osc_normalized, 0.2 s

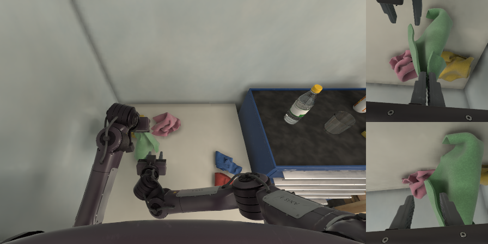R 454 123 932, 82 0 -57, 0 100 0, 40. L 506 177 1054, 36 0 -93, 0 100 0, 3. Base. Head 0 54. Camera 128 1 1644, 58 0 -81, 0 -100 0

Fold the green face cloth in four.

[0.001, 0.002, 0.000, 0.000, 0.000, 0.000, 0.27, 0.000, 0.002, 0.000, 0.000, 0.000, 0.000, 1.00, 0.000, 0.000, 0.000, 0.000, 0.000]
